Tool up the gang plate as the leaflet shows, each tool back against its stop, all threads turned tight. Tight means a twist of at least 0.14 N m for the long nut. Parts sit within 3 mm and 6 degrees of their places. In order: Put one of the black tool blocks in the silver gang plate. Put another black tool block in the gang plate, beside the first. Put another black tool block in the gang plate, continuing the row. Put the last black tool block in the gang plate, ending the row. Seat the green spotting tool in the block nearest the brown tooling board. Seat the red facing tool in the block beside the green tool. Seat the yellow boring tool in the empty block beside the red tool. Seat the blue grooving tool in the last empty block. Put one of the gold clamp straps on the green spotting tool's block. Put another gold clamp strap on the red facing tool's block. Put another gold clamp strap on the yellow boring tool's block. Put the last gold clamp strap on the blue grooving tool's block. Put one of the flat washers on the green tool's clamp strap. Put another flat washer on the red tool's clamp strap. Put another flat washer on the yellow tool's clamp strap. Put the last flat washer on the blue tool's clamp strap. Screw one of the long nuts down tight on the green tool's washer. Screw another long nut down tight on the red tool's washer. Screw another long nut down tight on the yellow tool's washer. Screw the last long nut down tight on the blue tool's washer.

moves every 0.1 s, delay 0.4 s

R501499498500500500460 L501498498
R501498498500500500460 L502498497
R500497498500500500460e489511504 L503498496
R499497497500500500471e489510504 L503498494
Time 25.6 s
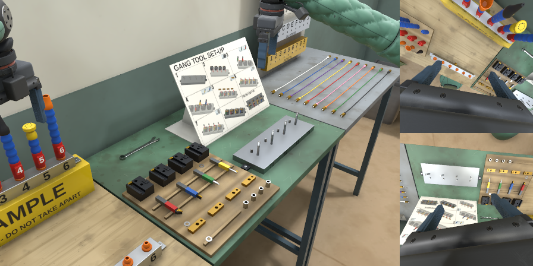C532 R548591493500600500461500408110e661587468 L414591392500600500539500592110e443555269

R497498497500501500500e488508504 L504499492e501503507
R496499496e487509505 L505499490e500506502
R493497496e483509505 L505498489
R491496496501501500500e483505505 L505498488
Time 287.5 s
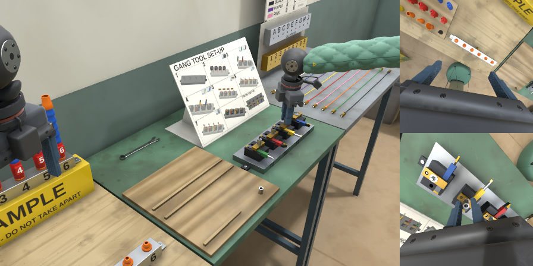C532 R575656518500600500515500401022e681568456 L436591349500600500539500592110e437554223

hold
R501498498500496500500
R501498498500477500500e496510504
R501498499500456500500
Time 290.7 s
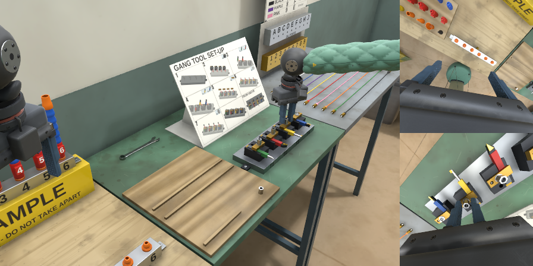C532 R575656518500600500413500451022e682573456 L436591349500600500539500592110e437555223

hold
R500498499500504500500
R500498499500523500500
R500498499500544500500e495507504
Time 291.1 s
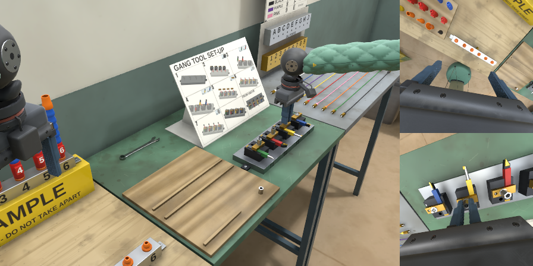C532 R575656518500600500431500427012e682572456 L436591349500600500539500592110e437554223

R501498499500554500500
R501498499500557500500
R501498499500557500500
R501498499500557500500e495507504
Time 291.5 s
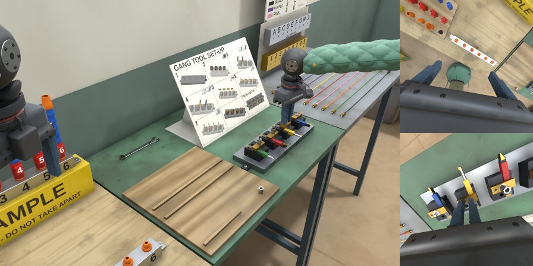C532 R575656518500600500417500444012e682572456 L436591349500600500539500592110e437554223

R501498499500556500500
R501498499500557500500
R501498499500557500500
R501498499500556499500
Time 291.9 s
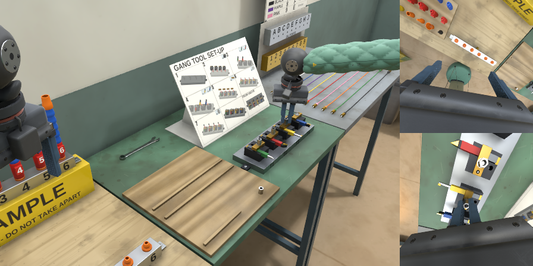C532 R575656518500600499403500524012e682572456 L436591349500600500539500592110e437554224

R501498499500556499500e495506504
R501498499500556499500
R501498499500557500500
R501498498500557500500
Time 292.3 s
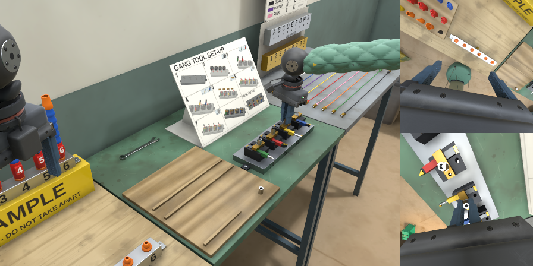C532 R575656518499600500452500588012e682571456 L436591349500600500539500592110e437554224

R501498498500556500500e495507504
R501498498500557500500
R501498498500557500500
R501498498500556500500
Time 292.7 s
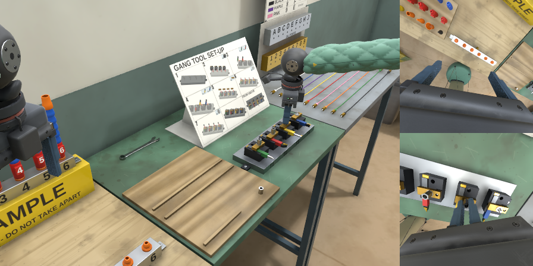C532 R575656518499600500532500595012e682571456 L436591349500600500539500592110e437554224

R501498498500556500500
R501498498500557500500
R501498498500556500500e494508505
R501498498500556500500
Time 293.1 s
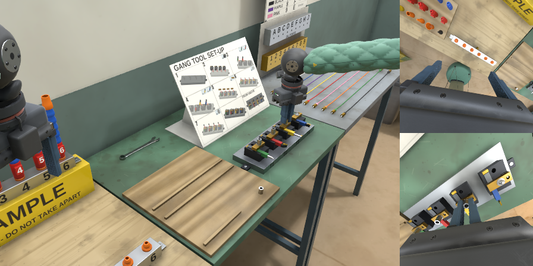C532 R575656518500600500592500540012e682570456 L436591349500600500539500592110e437554223

R501498498500556500500
R501498498500551500500
R500498498500545500500
R500498498500536500500
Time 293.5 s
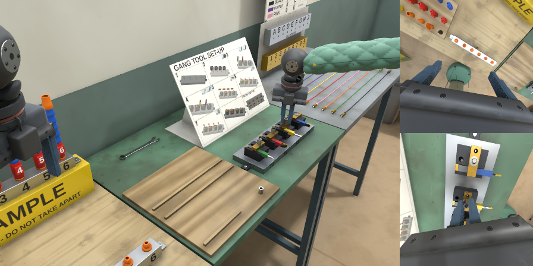C532 R575657518500600501591500459012e682570456 L436591349500600500539500592110e437554223

R500498498500529501500
R501498498500522501500e496510504
R501498499500518500500
R501498499500511500500
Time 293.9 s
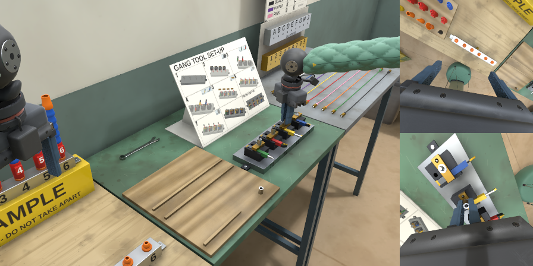C532 R575657518501600500543500410012e681569456 L436591349500600500539500592110e437554223

hold
hold
R500498498500502500510
R500498498500502500509
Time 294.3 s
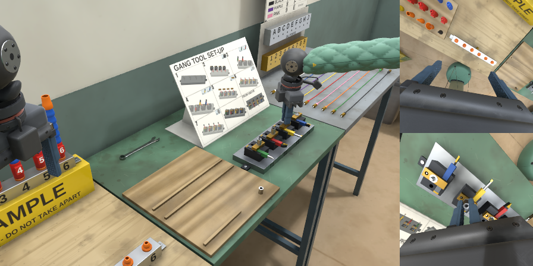C532 R575657518500600500517500402012e682570456 L436591349500600500539500592110e437554223

hold
hold
R501497499
R501494499
R501490499
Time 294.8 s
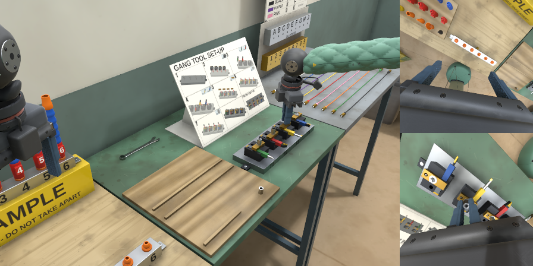C532 R575657518500600501516500401020e682570456 L436591349500600500539500592110e437554224

R501485498
R500482497500499500500
R497486492500494500500
R494493484500487500504
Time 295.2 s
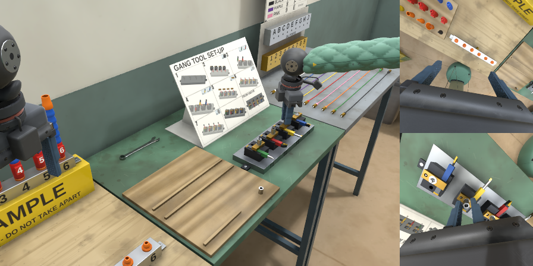C532 R575656518500600500515500401021e682569456 L436591349500600500539500592110e437554223

R489497471500475500500
R485498460500466500500
R482498454500461500500
R480498450500457500500
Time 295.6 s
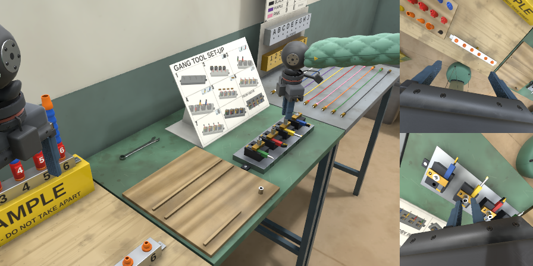C532 R574650517500600500518500402021e683568455 L436591349500600500539500592110e437554223

R480498449500457500500
R480498449499457500500e491514508
R481498450499457500500e489516509
R480498449499456500500e486517511
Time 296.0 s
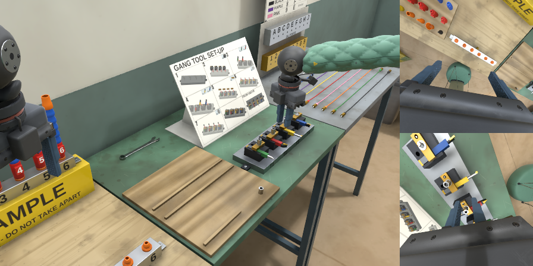C532 R568650502500600501559500420025e683567455 L436591349500600500539500592110e437554223

R481499450500457500500e483518512
R480499449500457501500
R480503450499458501500
R481509451499458500500
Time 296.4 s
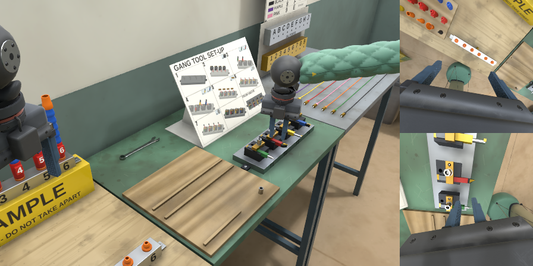C532 R559650481500600500596500472025e681570456 L436591349500600500539500592110e437554224

R483518455500462500500
R485523461500467500500
R490519473500478500500
R495511486500489500500
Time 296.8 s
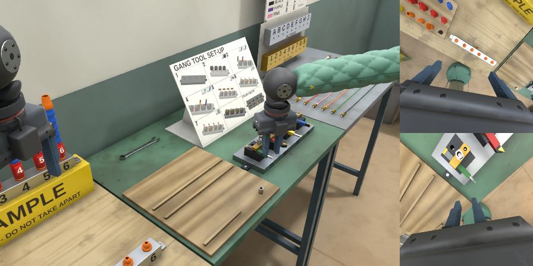C532 R550651460500600500594500535025e676576460 L436591349500600500539500592110e437554224

R499504494500496500500
R501500497
hold
hold
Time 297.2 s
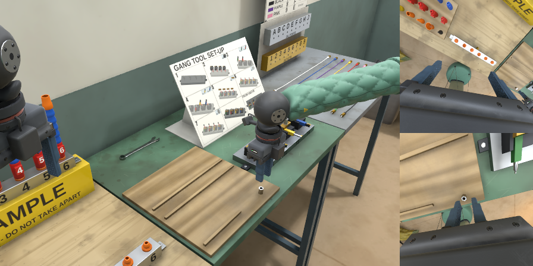C532 R544660444500600500568500574025e667585465 L436591349500600500539500592110e437554224

R500502499
R501506499
R501510499
R501513499
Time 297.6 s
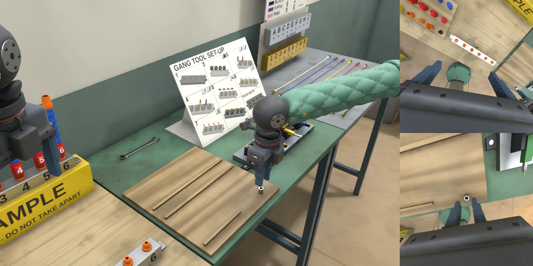C532 R544661443500600500565500576025e666586465 L436591349500600500539500592110e437554224

R501513499
R500511499
R500508499
R501505498
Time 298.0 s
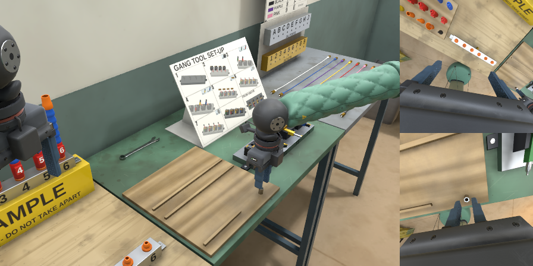C532 R543664443500600500565500576025e666586465 L436591349500600500539500592110e437554224

hold
hold
R500498499500500500484
hold
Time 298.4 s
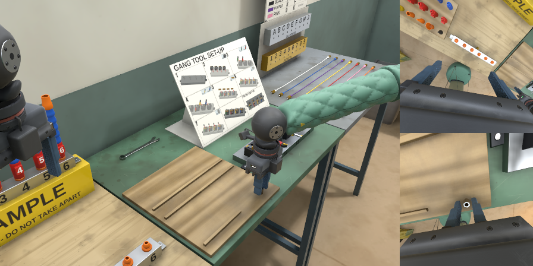C532 R543669443500600500565500576025e665588466 L436591349500600500539500592110e437554224

hold
hold
hold
hold
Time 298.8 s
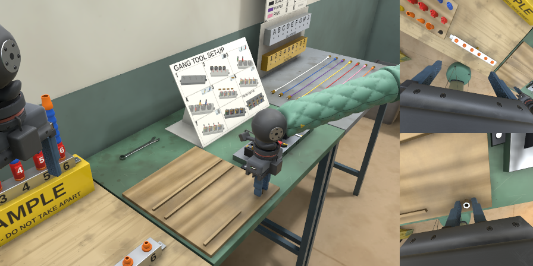C532 R543670443500600500565500576025e665588466 L436591349500600500539500592110e437554224

R501494499
R501487499
R502474501500498500500
R504463506500494500500
R509457516500485500500
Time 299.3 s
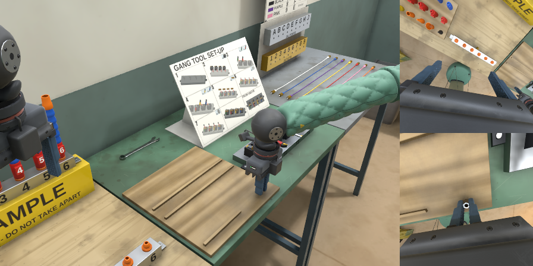C532 R543670443500600500565500576012e665588466 L436591349500600500539500592110e437554224

R515460527500475500500
R519473537500468500500e518484490
R522485544500463500500e519485489
R524494547500459500500e515487490
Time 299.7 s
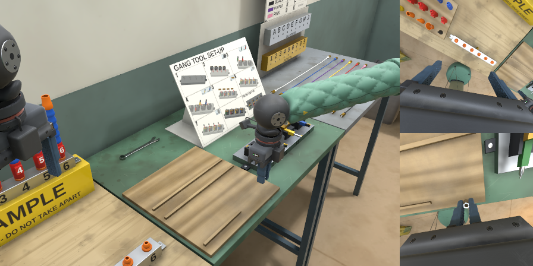C532 R545658445500600500560500580012e667584465 L436591349500600500539500592110e437554224

R524497547500459500500
R523498546500459500500
R524499545501459500500
R524498546501459500500
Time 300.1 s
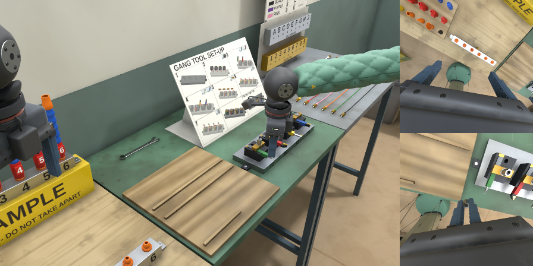C532 R553649462500600500515500599012e677575459 L436591349500600500539500592110e437554224

R525497548500458500500
R524498548500457500500e502505500
R525498549501456500500
R525498548501457500500
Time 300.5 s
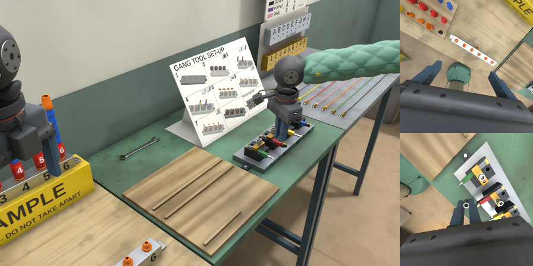C532 R563649482500600500455500589012e684568455 L436591349500600500539500592110e437554224

R526498549501457500500
R525498548500457500500
R524498547501458500500
R522501543501461500500
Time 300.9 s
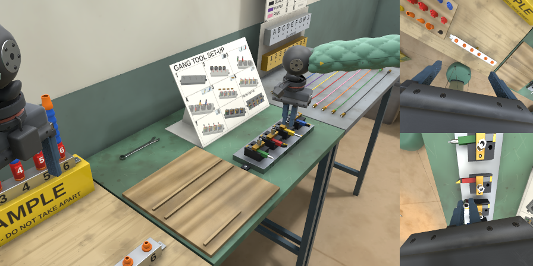C532 R573649503500600499411500546012e687567452 L436591349500600500539500592110e437554224

R520503537501466500500
R514504525501476499500e490515509
R507503513501487499500
R502501505501494500500
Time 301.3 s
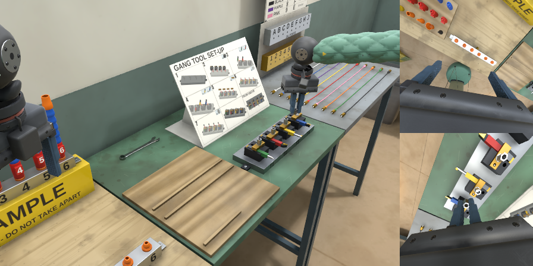C532 R584649524500600500401500485012e686567453 L436591349500600500539500592110e437554224

hold
R501498498
hold
hold
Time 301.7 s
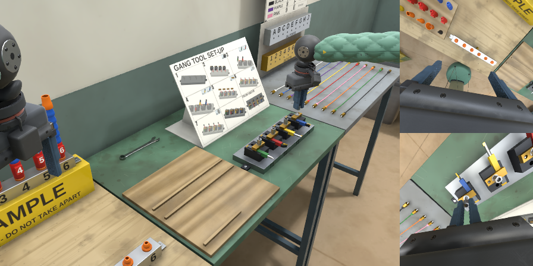C532 R589651534501600500410500457012e685570454 L436591349500600500539500592110e437555223

R500501499
R500504498
R500505498
R500504498
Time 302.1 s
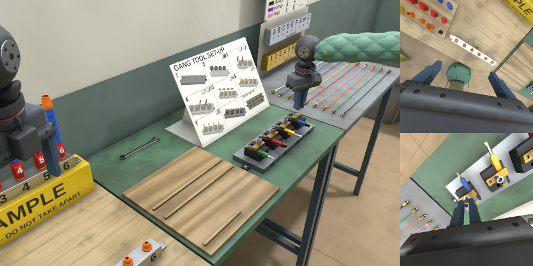C532 R589651534500600500410500456012e685570454 L436591349500600500539500592110e437554223

R501503499
R501502499
R501501499
R501501499
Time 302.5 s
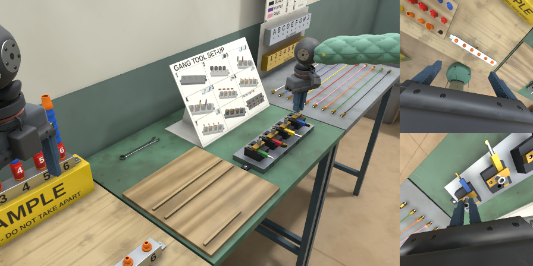C532 R589654534500600500410500456012e685571454 L436591349500600500539500592110e437554223

R501501498
hold
R501501498500516500500
R501501498500539500500
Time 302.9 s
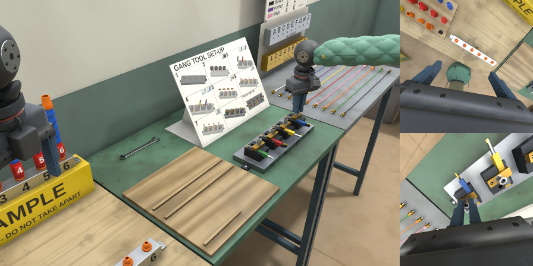C532 R589655534500600500410500456012e684571455 L436591349500600500539500592110e437554223

R501502498500552500500
R501502498500557500500
R501502498500556500500e494507505
R501502498500557500500
R501501498500557500500
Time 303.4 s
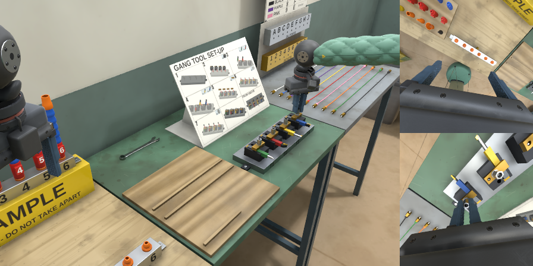C532 R589655534500600500402500480012e684570455 L436591349500600500539500592110e437554224

R501501498500557500500
R501501498500558500500
R501501498500558500500e493505505
R501501498500557500500
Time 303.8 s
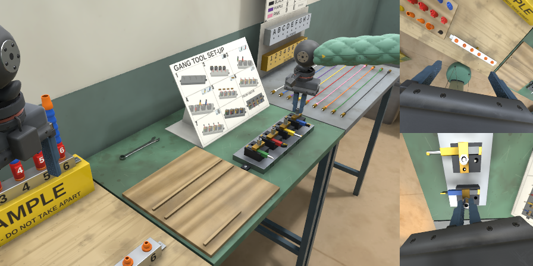C532 R589655534500600500419500559012e684570455 L436591349500600500539500592110e437554224

R501501498500556500500
R501501498500556500500e493504505
R500501498500557500500
R500501498500557500500
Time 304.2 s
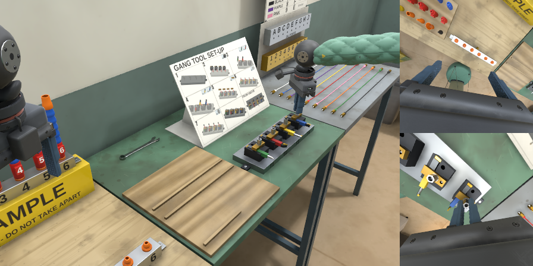C532 R589655534500600500490500599012e683568455 L436591349500600500539500592110e437554224

R500502498500558500500e495506504
R500502498500556500500
R500501498500557500500
R500502498500556500500
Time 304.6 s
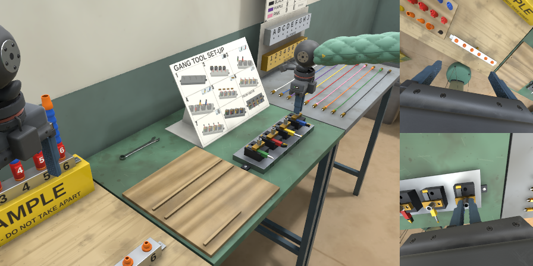C532 R589655534500600500566500576012e683567455 L436591349500600500539500592110e437554224

R500502498500557500500
R501502498500558500500e494507505
R501502498500557500500
R501502499500557500500
